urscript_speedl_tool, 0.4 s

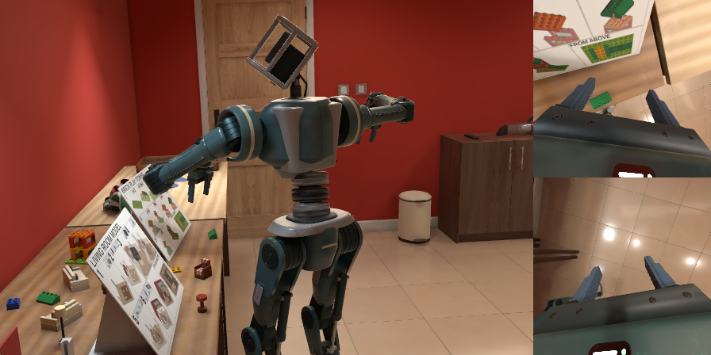R 441 396 2461, -20 94 30, 84 1 54, 76. L -287 524 2042, -18 97 17, 49 -6 87, 90. Base. Camera 672, -1 22 98, 100 4 0

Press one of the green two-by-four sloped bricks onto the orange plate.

speedl(in_tool([0.000, 0.000, 0.000, 0.00, 0.00, 0.00]), a=5) # right
rq_move(80) # right
speedl(in_tool([-0.016, -0.025, 0.148, 0.21, -0.15, -0.68]), a=5) # left
rq_move(46) # left
set_base([0.000, 0.000, 0.000])
